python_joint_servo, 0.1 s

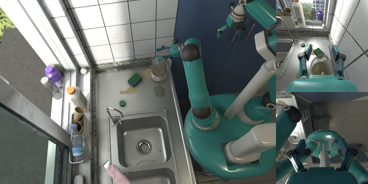R joints -49 29 53 -14 112 45, 371 20 1262, 0 0 -100, 0 -100 0, 96. L joints -11 28 117 -87 99 -35, 448 376 1078, 6 97 -25, 100 -5 2, 62. Torso joints 528. Camera -352 531 2125, 47 0 -88, -11 -99 -6
right.servo_j([-0.856, 0.513, 0.927, -0.244, 1.961, 0.792])
right.gripper.move(0.096)
left.servo_j([-0.195, 0.482, 2.041, -1.516, 1.727, -0.616])
left.gripper.move(0.062)
torso.move(0.528)

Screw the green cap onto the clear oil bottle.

right.servo_j([-0.857, 0.515, 0.924, -0.245, 1.962, 0.793])
left.servo_j([-0.164, 0.418, 1.968, -1.410, 1.701, -0.592])
